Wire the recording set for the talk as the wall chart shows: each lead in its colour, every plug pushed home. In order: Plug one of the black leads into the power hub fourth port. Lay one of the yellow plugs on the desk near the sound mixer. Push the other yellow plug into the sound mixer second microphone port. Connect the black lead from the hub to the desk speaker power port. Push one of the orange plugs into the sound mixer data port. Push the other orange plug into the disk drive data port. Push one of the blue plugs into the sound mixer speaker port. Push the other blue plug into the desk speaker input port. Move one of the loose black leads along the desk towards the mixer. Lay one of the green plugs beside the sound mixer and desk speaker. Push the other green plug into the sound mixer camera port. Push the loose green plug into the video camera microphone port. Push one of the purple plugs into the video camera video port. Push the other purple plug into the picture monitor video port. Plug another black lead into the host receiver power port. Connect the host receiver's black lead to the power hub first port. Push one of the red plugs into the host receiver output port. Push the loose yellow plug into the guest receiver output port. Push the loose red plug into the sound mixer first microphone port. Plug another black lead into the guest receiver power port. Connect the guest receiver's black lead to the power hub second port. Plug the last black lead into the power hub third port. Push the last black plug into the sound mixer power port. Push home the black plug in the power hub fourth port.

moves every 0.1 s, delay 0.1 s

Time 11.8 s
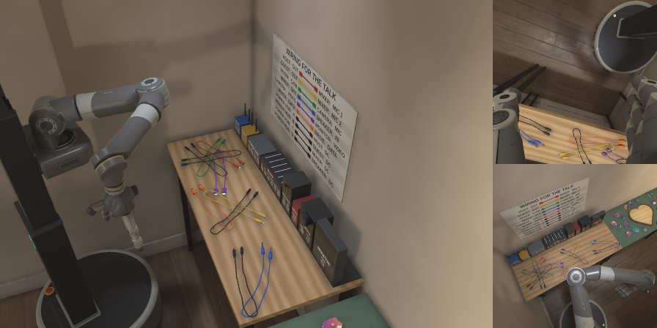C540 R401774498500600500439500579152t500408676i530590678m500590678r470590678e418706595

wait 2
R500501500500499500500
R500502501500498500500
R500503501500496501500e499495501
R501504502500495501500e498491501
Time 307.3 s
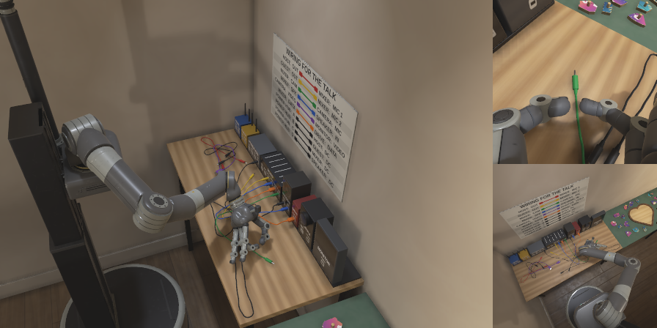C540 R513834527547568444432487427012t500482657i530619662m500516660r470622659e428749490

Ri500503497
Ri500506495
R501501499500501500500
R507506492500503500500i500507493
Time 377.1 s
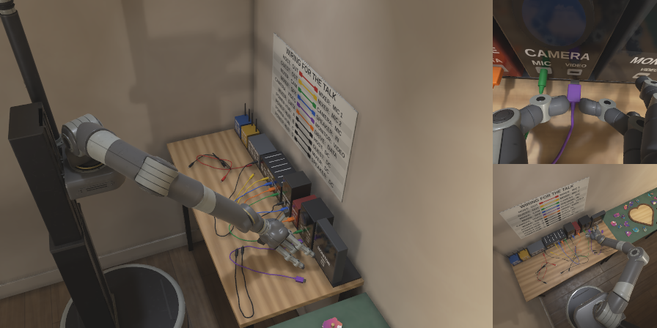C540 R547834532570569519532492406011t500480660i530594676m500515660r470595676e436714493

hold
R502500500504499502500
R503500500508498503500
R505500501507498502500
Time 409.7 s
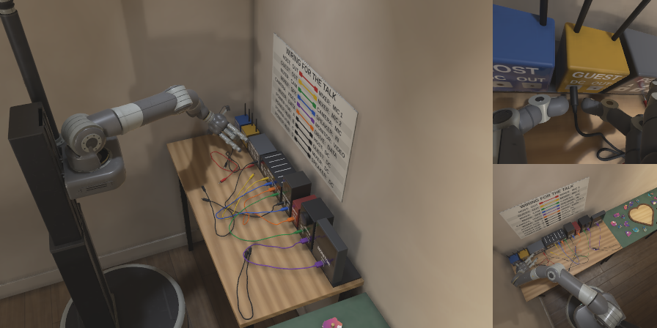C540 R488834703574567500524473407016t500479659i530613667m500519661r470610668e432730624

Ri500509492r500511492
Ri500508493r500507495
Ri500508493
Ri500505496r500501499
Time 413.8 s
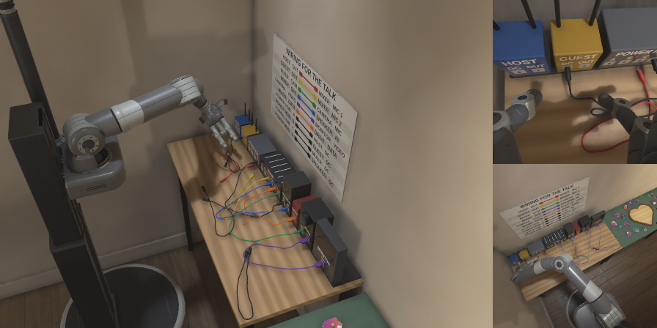C540 R477821699557582505519493402077t500442676i530623658m500542678r470625657e442713611

Rt500509500m500488500
Rt500511500m500488500
Rt500511500m500488500
Rt500512500m500495500
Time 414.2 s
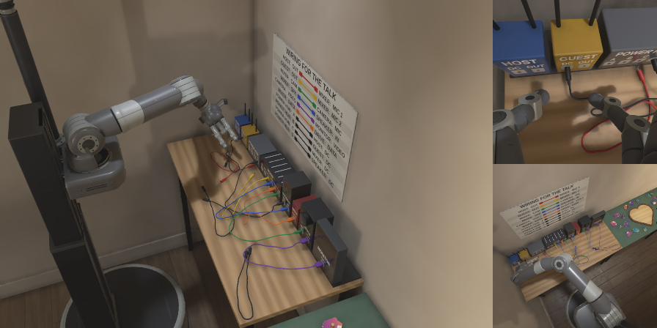C540 R477821699557582505519493402051t500453676i530623658m500527678r470625657e442713611

Rt500512500m500495500
Rt500513500
Rt500513500m500498500
Rt500502499m500498499
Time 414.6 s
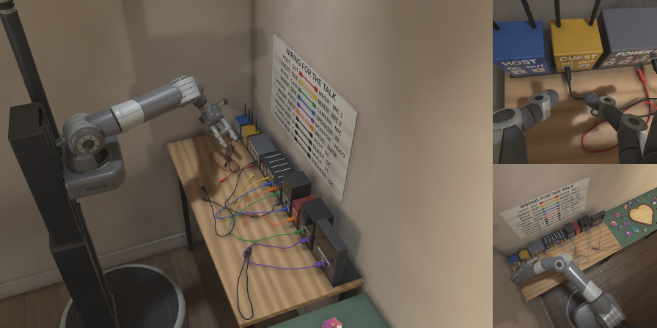C540 R477821699557582505519493402032t500468676i530623658m500523678r470625657e442713611

Rt500507497i500499500m500489496r500497503
Rt500505500i500501499m500501500r500501500
Rt500504500i500502498m500503501
Rt500503501r500501499
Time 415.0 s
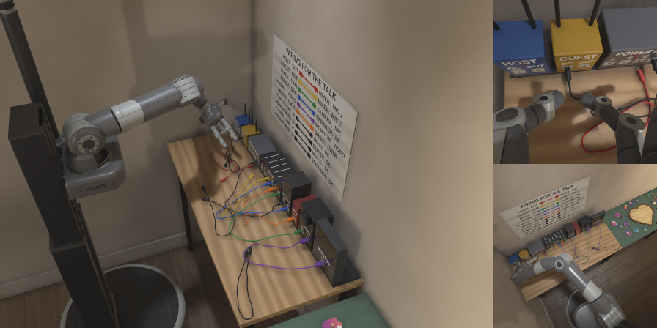C540 R477821699557582505519493402024t500473675i530621660m500520677r470625657e442713611

Rt500504499i500503497m500493498r500499501
Rt500511496i500499501m500481493r500496503
Rt500503499i500503497m500497499r500501499
R501501500t500498501i500505496m500508503
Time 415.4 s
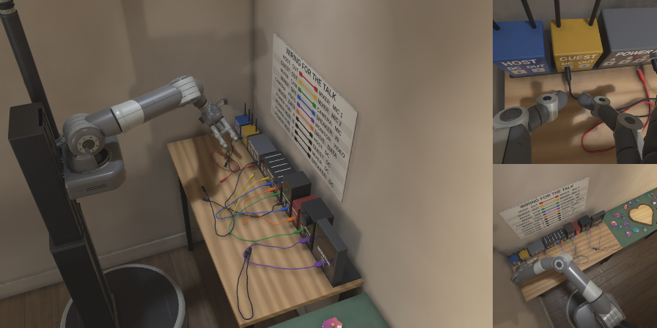C540 R477821699557582505519493402008t500479674i530620661m500510674r470621660e442713611

R504504502501500500500
R508508503502500500500
R510509503502500500500r500501499
R510509503502500500500
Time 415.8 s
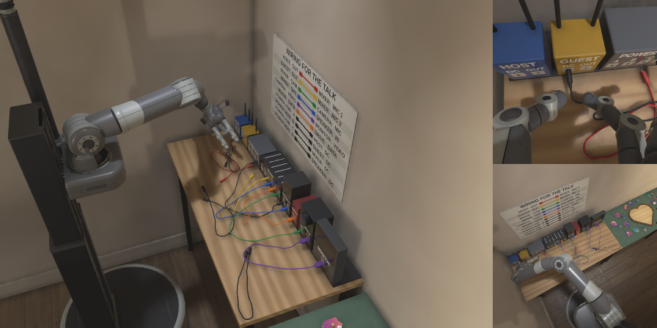C540 R479823700557582506519495402023t500476675i530625657m500521678r470624657e443714611

R510509503503500500500m500501500
R510509504503500500500
R510509503502500501500
R509509503502499501500
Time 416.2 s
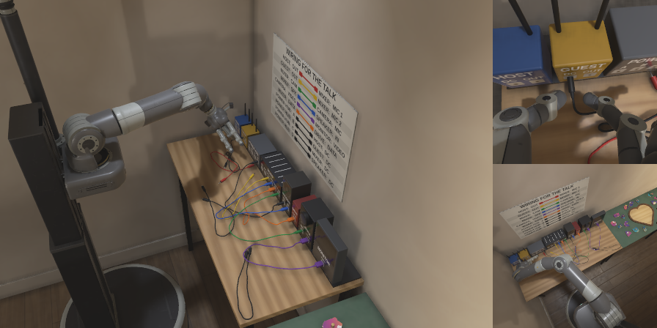C540 R484828701556582509518498402024t500475675i530625657m500522678r470625657e443720611

R506505502
R501502500501500500500
hold
hold
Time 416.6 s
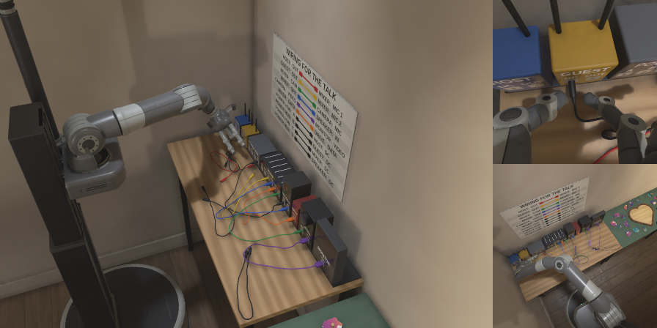C540 R485830702556582511519500402024t500475675i530625657m500522678r470625657e443721611

hold
R504505501
R507509503500500499500
R507510503
R505506502
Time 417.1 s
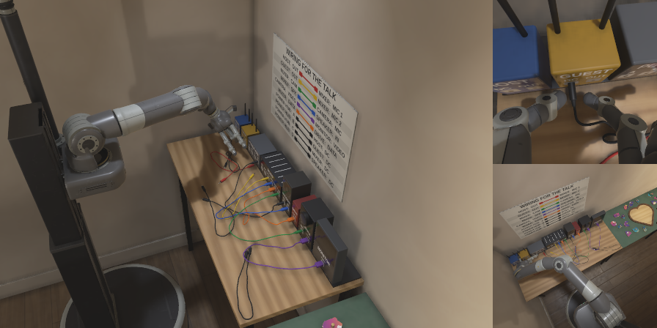C540 R487832702556582511519500402024t500475675i530625657m500522678r470625657e443723611

hold
R501500499
Rt500503501m500496500
Rt500504501m500495500
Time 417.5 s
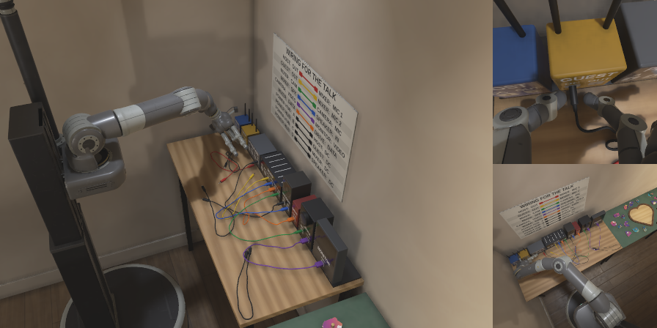C540 R488833703557582511519500402024t500475675i530625657m500522678r470625657e442725612

R500500500t500504500m500495500
Rt500506500m500495500
Rt500506500m500495500
Rt500505500m500495500
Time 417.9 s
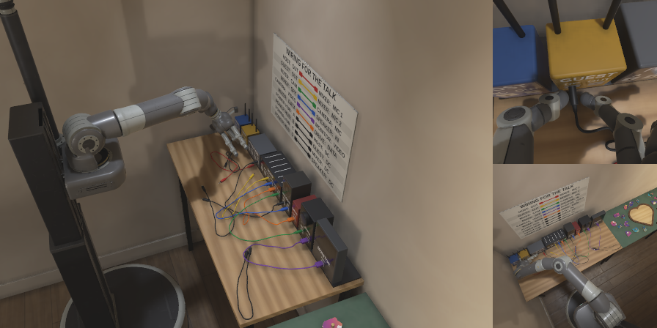C540 R488833703557582511519500402014t500480676i530625657m500517678r470625657e442725612

Rt500500499m500495500
Rt500506498i500499501m500492497r500499501
Rt500516493i500495504m500478489r500494505
Rt500526488i500493506m500465480r500493506
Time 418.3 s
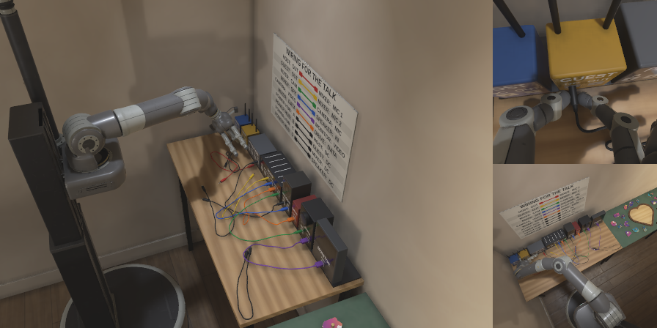C540 R488833703557582511519500402008t500482676i530625657m500513678r470624657e442725612

Rt500527486i500493506m500462477r500493506
Rt500527486i500492506m500462477r500492506
Ri500492506r500492506
Ri500492506r500492506
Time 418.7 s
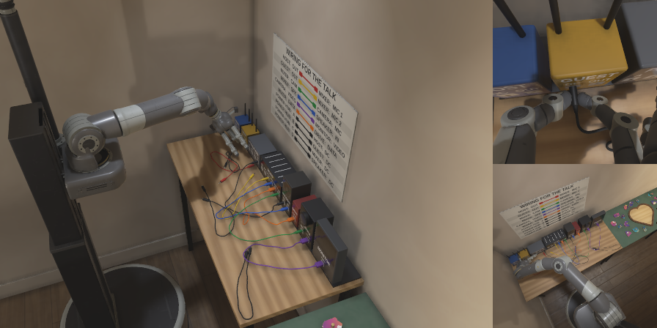C540 R489834703557582511519500402005t500484675i530615665m500512678r470615665e442725612

Rt500526487i500492505r500492505
Ri500492505r500492505
hold
Ri500493504r500494503
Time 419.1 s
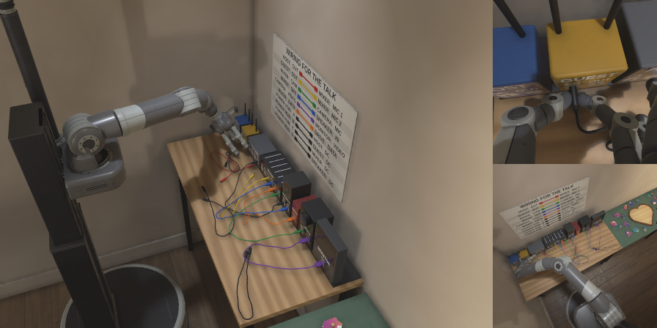C540 R489834703557582511519500402005t500484675i530605672m500512678r470605672e442725612

R497499498
R494499497r500496502
R492500496i500497501r500496502
R489500495e503500495
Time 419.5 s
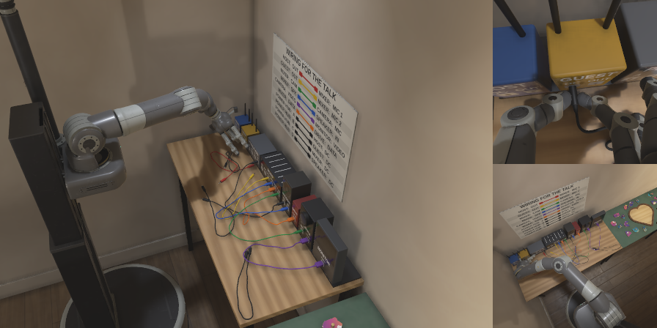C540 R488833703557581511519500402005t500484675i530600674m500512678r470600674e442724612

R486500494e504498496
R487498495i500497501r500497501
R488494503501500500500
R486491510
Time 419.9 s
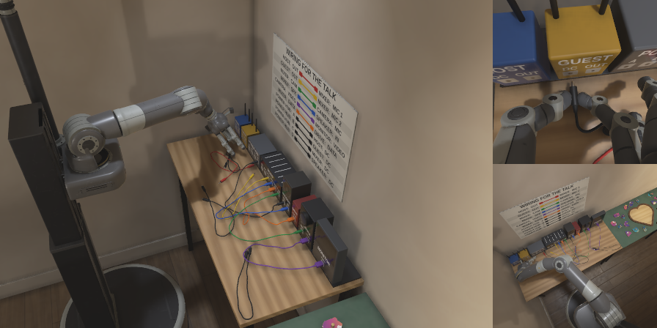C540 R483833701557582511519500402005t500484675i530596675m500512678r470596676e443723610

R484492521502498501500
R484496532502498501500
R487502536502498500500
R491505535502498500500
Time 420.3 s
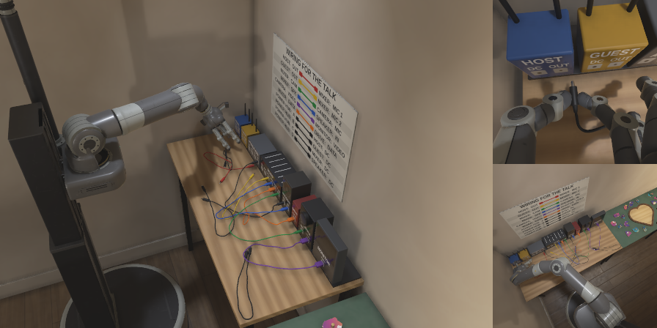C540 R476830712556582515521503402005t500484675i530595676m500512678r470595676e439723616

R497506525502499500500
R501505515
R501503507
hold
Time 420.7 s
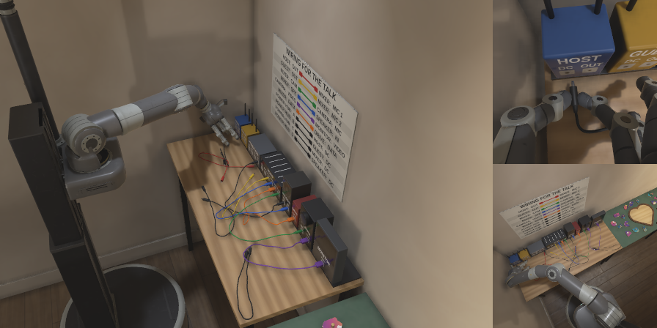C540 R475833722555582517522505403005t500484675i530595676m500512678r470595676e433729623

hold
hold
hold
hold
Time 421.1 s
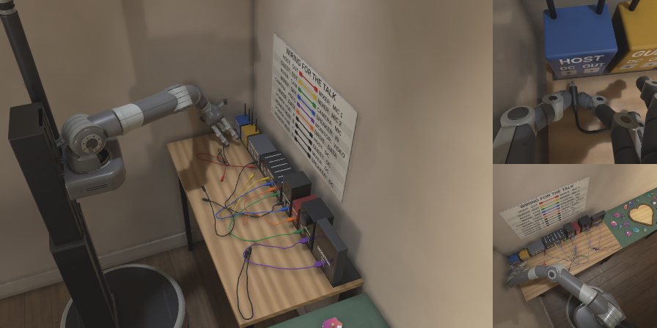C540 R475833722556581517522505403005t500484675i530595676m500512678r470595676e432729624

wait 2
R504501503502499501500
R507502506503498501500
R507502504
R505501503
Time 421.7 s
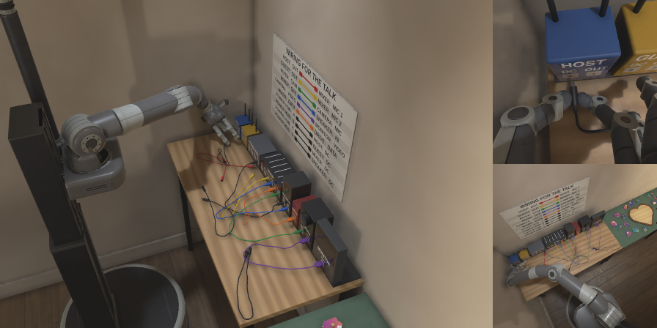C540 R477834724555581520524508403005t500484675i530595676m500512678r470595676e433730623

R504500503e500507498
R505499502e500505499
R505499501
hold
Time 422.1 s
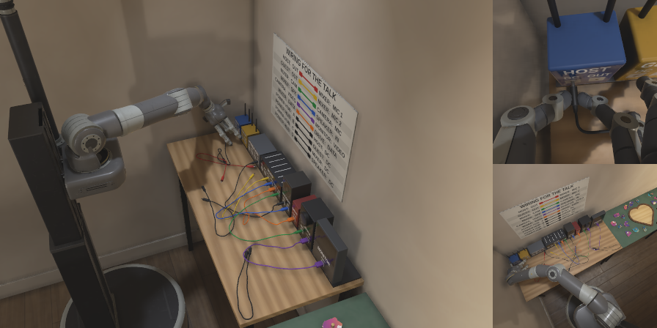C540 R478834725554582520524508403005t500484675i530595676m500512678r470595676e432732623

hold
hold
hold
hold
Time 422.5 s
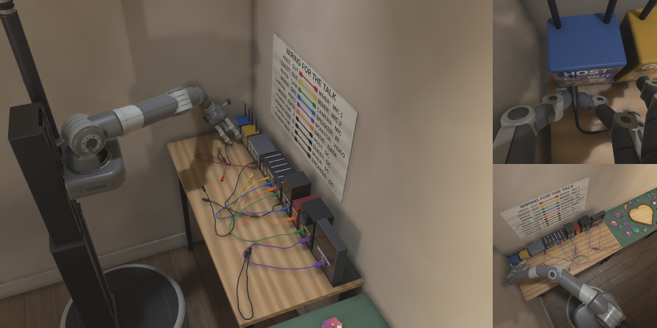C540 R478834725554581520524508403005t500484675i530595676m500512678r470595676e432732623

R504499501
R505498501
R506498501
R507499500
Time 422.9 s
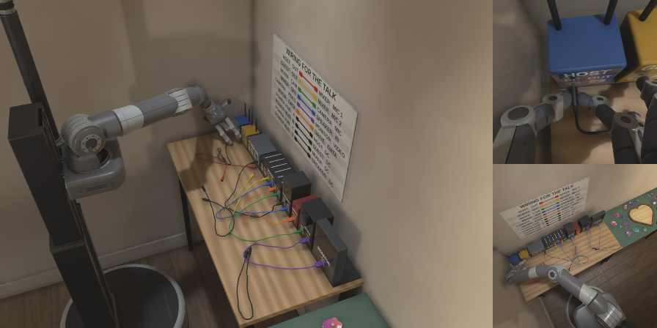C540 R479833725554582520524508403005t500484675i530595676m500512678r470595676e432732623

R507500500
R506500501
R506500502
R507499502
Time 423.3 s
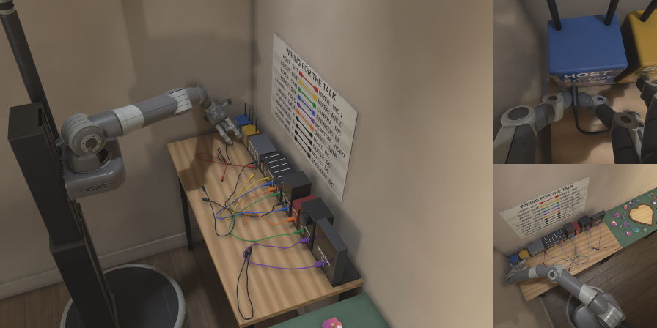C540 R479834725554582520524508403005t500484675i530595676m500512677r470595676e432733624

R507498502
R508498501
R509498500
R510499501500501499500
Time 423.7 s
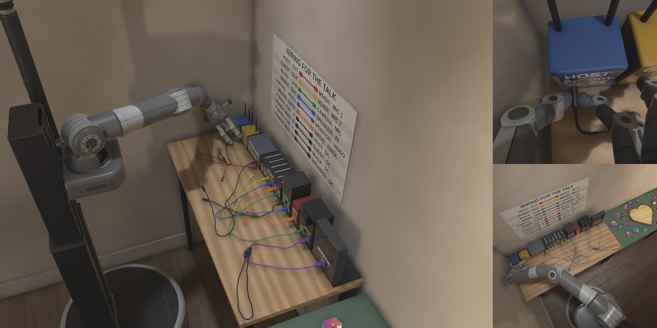C540 R479834725554582520524508403005t500485675i530595676m500513677r470595676e432733624

R511499502500502499500
R510500502500503499500
R506499501
R503499500
